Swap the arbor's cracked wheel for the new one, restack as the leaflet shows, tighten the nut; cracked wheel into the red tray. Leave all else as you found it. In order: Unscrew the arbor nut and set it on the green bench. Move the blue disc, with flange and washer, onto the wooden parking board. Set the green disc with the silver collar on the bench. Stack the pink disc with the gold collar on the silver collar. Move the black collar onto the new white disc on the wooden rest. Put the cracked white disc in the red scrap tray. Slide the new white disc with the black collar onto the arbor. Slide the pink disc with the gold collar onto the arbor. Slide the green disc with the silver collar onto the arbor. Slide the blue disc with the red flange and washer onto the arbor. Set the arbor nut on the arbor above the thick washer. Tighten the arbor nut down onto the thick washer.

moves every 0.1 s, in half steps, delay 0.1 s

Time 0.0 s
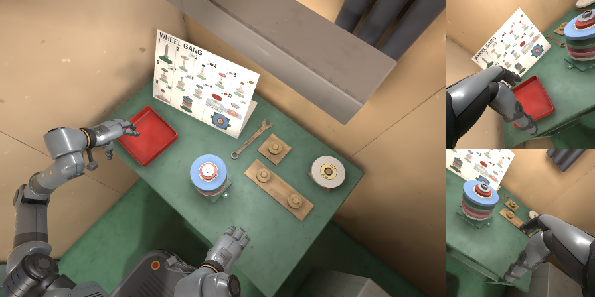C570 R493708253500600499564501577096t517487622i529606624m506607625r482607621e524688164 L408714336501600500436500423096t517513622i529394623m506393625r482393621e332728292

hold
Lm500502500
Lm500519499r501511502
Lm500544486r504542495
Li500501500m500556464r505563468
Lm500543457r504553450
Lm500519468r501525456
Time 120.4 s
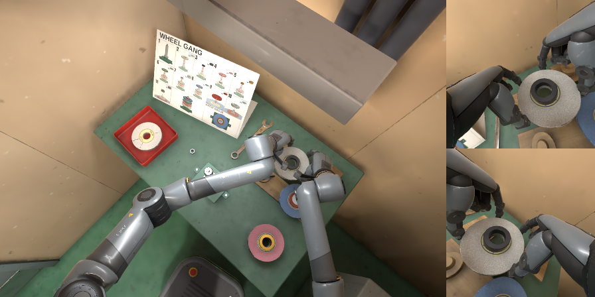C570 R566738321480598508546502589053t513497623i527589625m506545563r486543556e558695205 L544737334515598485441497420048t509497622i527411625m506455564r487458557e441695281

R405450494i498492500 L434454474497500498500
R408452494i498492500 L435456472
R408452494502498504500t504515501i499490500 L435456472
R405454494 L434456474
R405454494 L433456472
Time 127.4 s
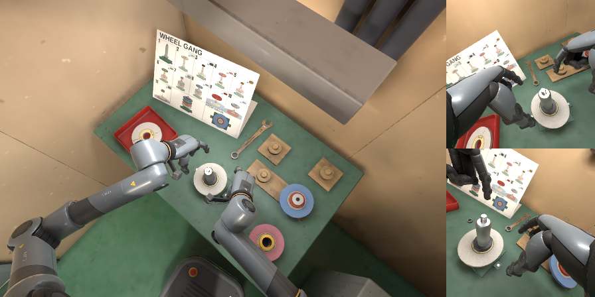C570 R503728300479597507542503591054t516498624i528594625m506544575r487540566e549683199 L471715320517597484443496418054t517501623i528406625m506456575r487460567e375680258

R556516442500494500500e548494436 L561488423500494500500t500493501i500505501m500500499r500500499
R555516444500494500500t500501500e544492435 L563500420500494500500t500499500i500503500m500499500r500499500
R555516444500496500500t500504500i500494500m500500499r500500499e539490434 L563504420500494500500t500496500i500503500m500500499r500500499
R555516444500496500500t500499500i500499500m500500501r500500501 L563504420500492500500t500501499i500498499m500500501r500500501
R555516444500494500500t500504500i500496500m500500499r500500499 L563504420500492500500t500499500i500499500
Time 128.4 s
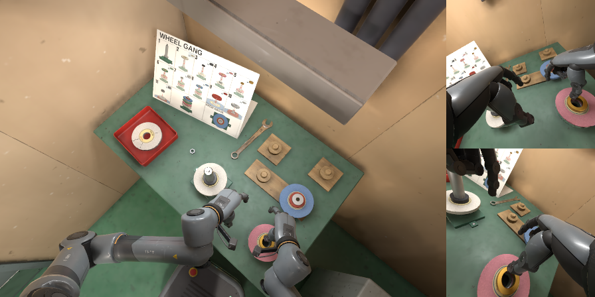C570 R533737269478597506532502595048t517503624i527590625m506544575r487540567e569676162 L504717278519597487454497411047t517497624i527410625m506456575r487460567e396696251

R553518445500494500500e519460446 L541574448500496500500
R552524447e512466449 L530588462
R547530453500496500500 L520592475501498498500
R530536468 L508582486e498506486
R514536486500498500500 L502566494e497502495
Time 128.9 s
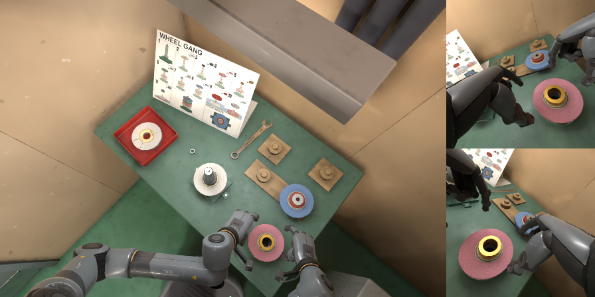C570 R546743255478597505528502596048t517503624i527590625m506544575r487540567e573666148 L513739267519598488457497410047t517497624i527410625m506456575r487460567e403700244

R504524495 L499540502
R500512500 L499516502
L500504500
hold
hold
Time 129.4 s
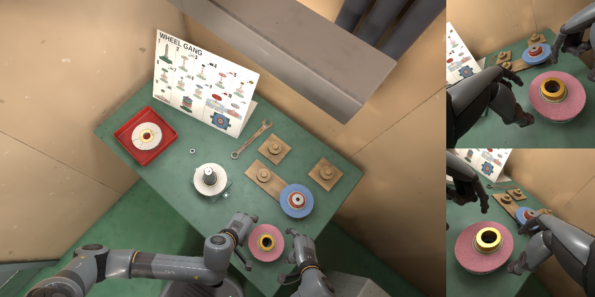C570 R547748254478597505528502596048t517503624i527590625m506544575r487540567e572668147 L513746267519597488457498410047t517497624i527410625m506456575r487460567e403701243

hold
R498514499 L502514501
R498528499 L506528499
R498534496 L507534498
R498532496 L507532498
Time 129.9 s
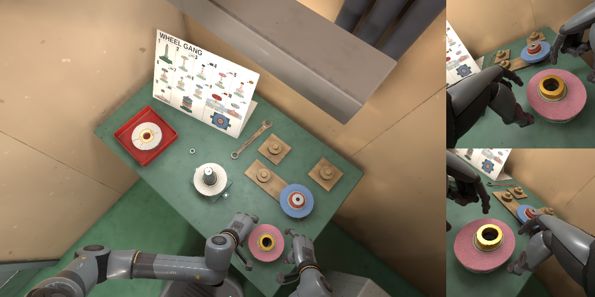C570 R547751254478598505528502596048t517503624i527590625m506544575r487540567e571670147 L514750266519597488456498410047t517497624i527410625m506456575r487460567e403701242

R496520499 L507518498
R490504503 L511504496
R486498504 L512498494
R485498506 L515498494
R478498508 L521498493
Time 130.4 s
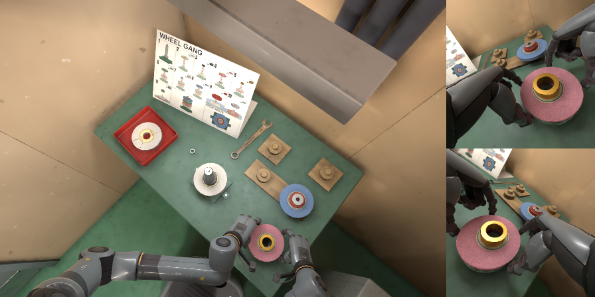C570 R545755254478597505528502596048t517503624i527590625m506544575r487540567e569673148 L517753265519597488457497410047t517497624i527410625m506456575r487460567e406702241

R473498512t500498500i500497500 L527498491t501498500i500501500
R475494509t503501500i500498500 L523494490t504493501i500506500m500500498r500500498
R482490504t507507501i499493500m500500498r500500499 L516488490t509487501i499511500m500500497r500500497
R485488503t509513502i499490501m500500497r500500497 L512486491t511485502i499512501
R483486505t510515502i499489501 L511484493t512484502m500500497r500500497
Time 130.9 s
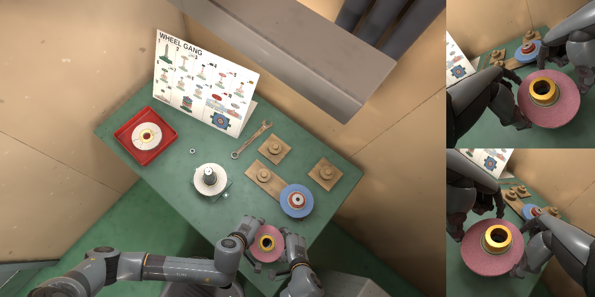C570 R543754255480598504528502596053t510498623i528590625m506544574r487540566e568675149 L519753265518598488457497410051t510501622i528410625m506456573r487460565e410702241

R483488505t511515502m500500497r500500497 L511486493m500500497r500500497
Rm500500497r500500497 Lt512485502i498510500m500500497r500500497
Rt512514502m500500497r500500497
Lt512485501i498511500m500500497r500500497
R482490504i498490500m500500497r500500497 L513488493
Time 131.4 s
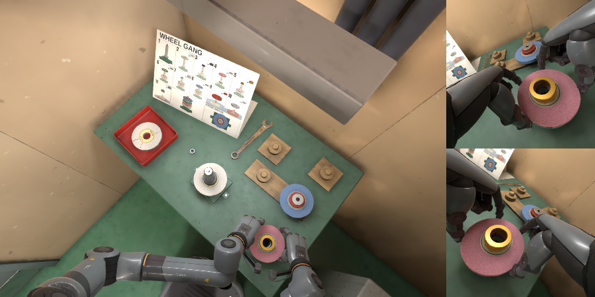C570 R543753255480598504528502596052t511498623i527589625m506544570r487540561e569674148 L519752265518598488456497410051t511501623i527410625m506456569r487460561e409702241

R482466504 L513464493i497510500m500500497r500499497e507500508
R479442507 L511438496i497510500m500500497e505498509
R470426519t506514502i499489500m500500497r500501498 L499424507t506485501i499511500m500500497r500499498e499496512
R457424532 L487422520e490494515
R444432548 L474432536e480490520
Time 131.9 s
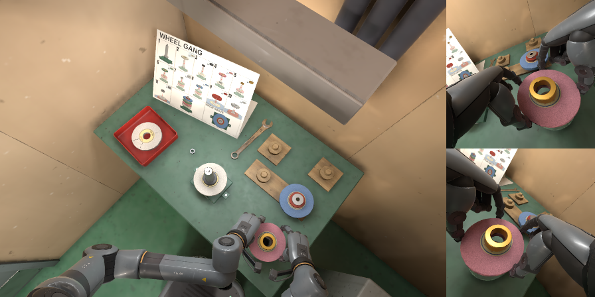C570 R541742257480598504528502596052t510498623i527589625m506544566r487541558e571670148 L518740267518598489456497410051t510501622i527410625m506456564r487459557e408701243

R433444559m500501498r500501499 L463444547m500499499r500499499e470486522
R429450564 L458450553
R428452566e490520574 L458452553
R428452563502498504500e487516579 L458452553
R429452561e484516579 L459452552
